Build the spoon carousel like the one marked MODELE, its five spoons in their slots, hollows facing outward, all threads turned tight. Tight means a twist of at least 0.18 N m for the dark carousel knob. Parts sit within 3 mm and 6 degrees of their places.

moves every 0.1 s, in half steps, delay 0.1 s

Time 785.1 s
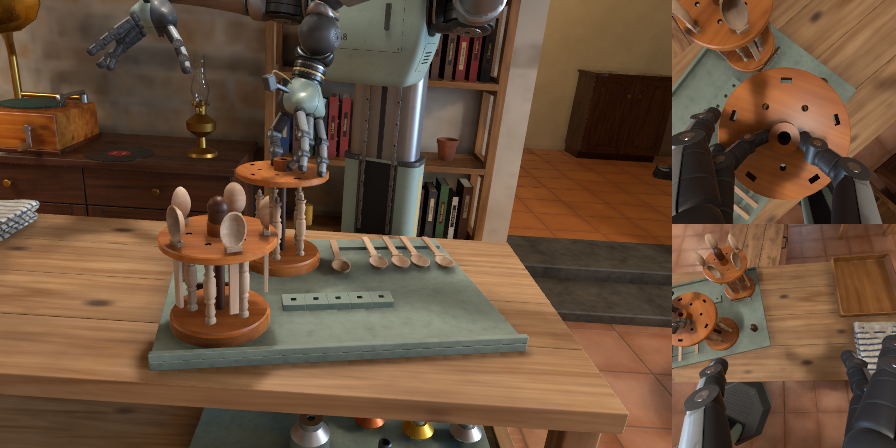C520 R406527527501582443400500498126t500424645i523603629m500574647r477603629e380483636 L478562491477593472430504572027t500523644i523422645m500479647r477421645e559467493

L502508504
L504508502
L504508502
L504508502
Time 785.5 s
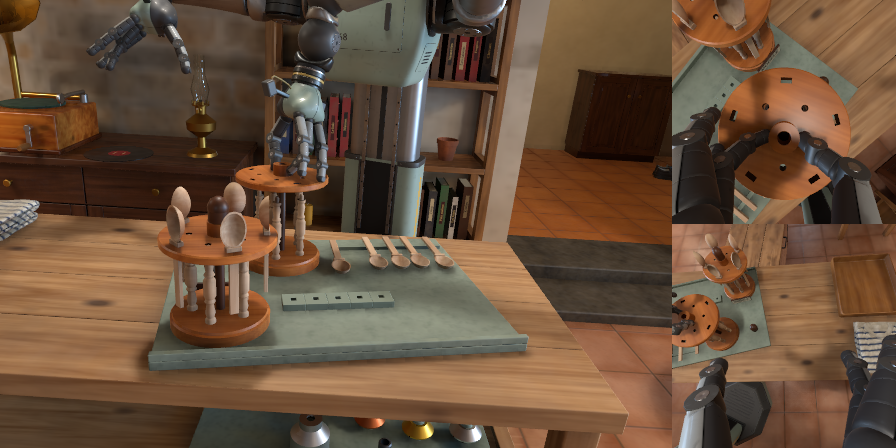C520 R405527527501582443400500498126t500424645i523603629m500574647r477603629e380483636 L478565491477593472430504572027t500523644i523422645m500479647r477421645e559469493

L502508502
L502508502
L502506502
L502506502
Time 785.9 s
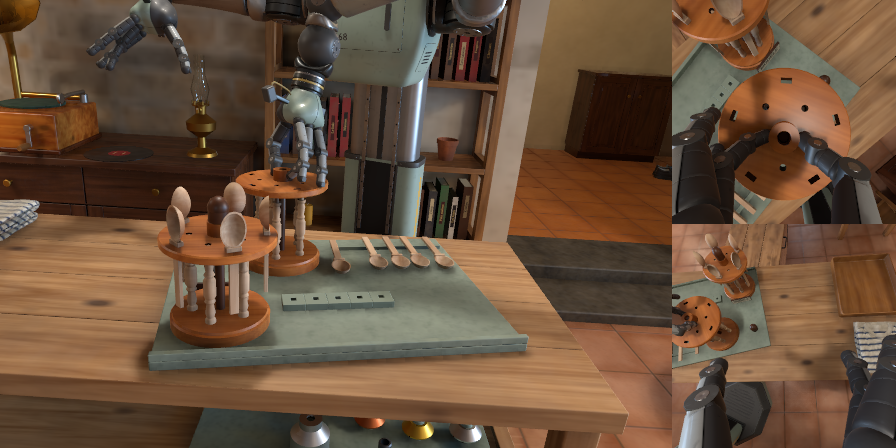C520 R405527527501582443400500498126t500424645i523603629m500574647r477603629e380483636 L478567491477593472430504572027t500523644i523422645m500479647r477421645e558470493

L504508502
L504508502
L502508502
L502508502
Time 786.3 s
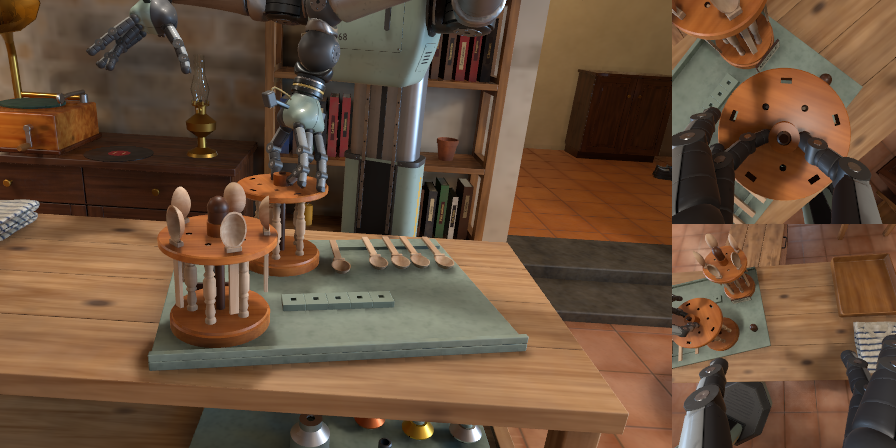C520 R406527527501582443400500498126t500424645i523603629m500574647r477603629e380483636 L478569491477593472430504571027t500523644i523422645m500479647r477421645e558472492

L502508502
L502508502
L504504502
L504498502
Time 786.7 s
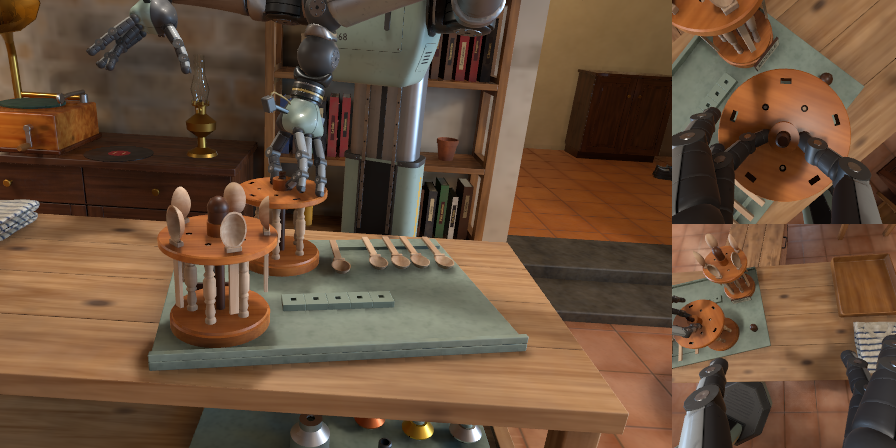C520 R406527527501582443400500498126t500424645i523603629m500574647r477603629e380483636 L477571491476593472430503571027t500523644i523422645m500478647r477422645e558473492

hold
L502498500
hold
hold
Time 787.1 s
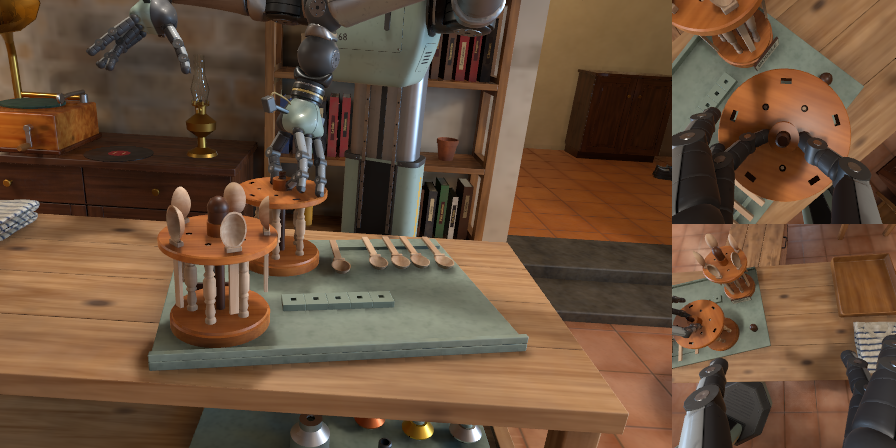C520 R406527527501582443400500498126t500424645i523603629m500574647r477603629e380483636 L477571491477593472430504571027t500523644i523422645m500478647r477422645e558473492

hold
Lt500489497m500519493
Lt500496499m500507498
Lt500501500m500499500
hold
Lt500501500
Lt500501500m500500499
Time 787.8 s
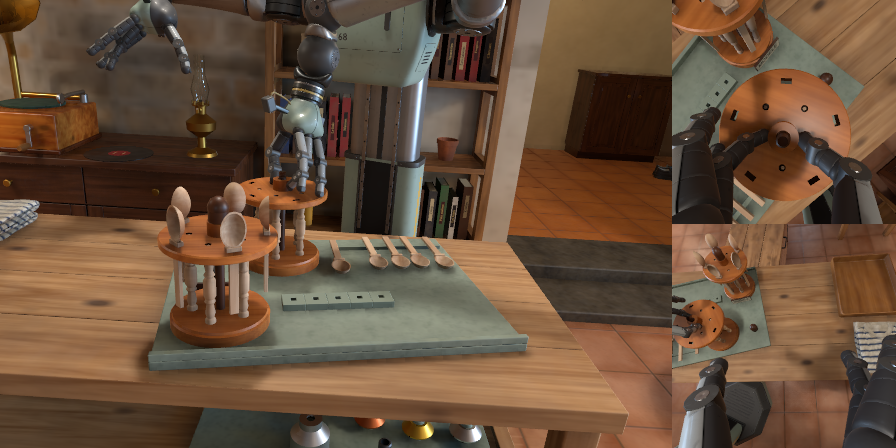C520 R406527527501582443400500498126t500424645i523603629m500574647r477603629e380483636 L477571491477593472430504571031t500525644i523422645m500476647r477422645e558473492

Lt500503500m500498500
Lt500508500i500493497m500493499r500493496
Lt500511500i500486492m500492499r500486492
Lt500511500i500486492m500494499r500486492
Lt500510500i500487491m500497500r500487492
Li500489492r500489492
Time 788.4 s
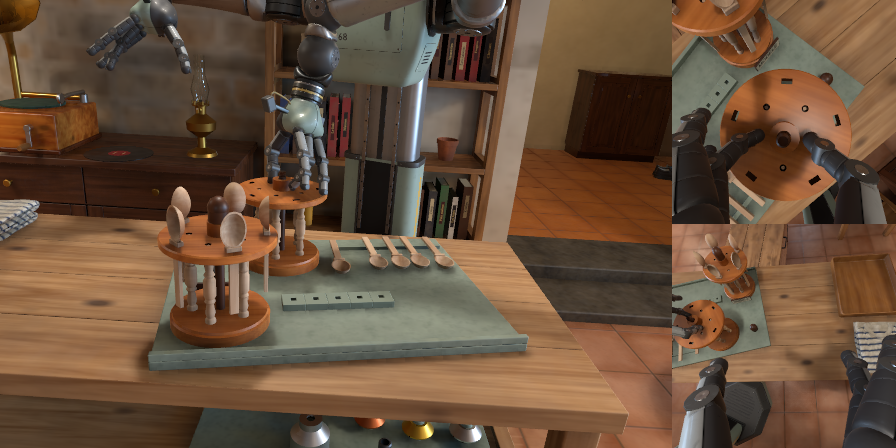C520 R406527527501582443400500498126t500424645i523603629m500574647r477603629e380483636 L478571491477593472430504571049t500535644i523409638m500469646r477408638e558473492

R504500500t500501500m500499500 L504496502t500503501i500491494r500490492
R513518487506502499500t500505500m500495500 L508474503500496502500m500501500r500492494
R523542470512504499500t500508500m500492500 L515450505502488504500i500495496r500495496
R533564452518504498500t500510500m500490500 L540460514509468509500t500496500m500502500
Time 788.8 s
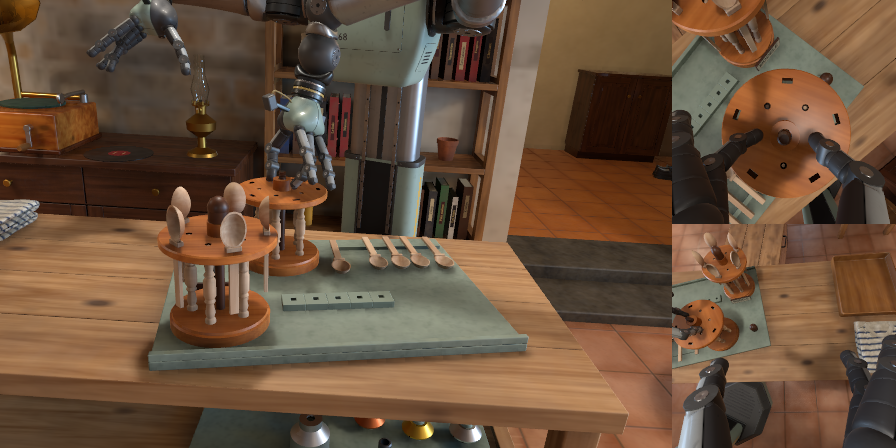C520 R408532524501584446400501500123t500429645i523603629m500569647r477603629e380483629 L479565492477593472427502568052t500538645i523399631m500469646r477397629e560470492

R539576444522506496500t500510500m500490500 L567486524514444517500t500495500
R542582440524508496500t500509500m500489500e511490384 L581498528516432523500t500495500m500501500
R542582442522508498500t500508499m500489499e521492383 L583502530516428523500t500498500m500503500
R541580444522506500500t500506499m500489499e530496380 L584504532518428522500t500494499i500499499m500510498r500499499
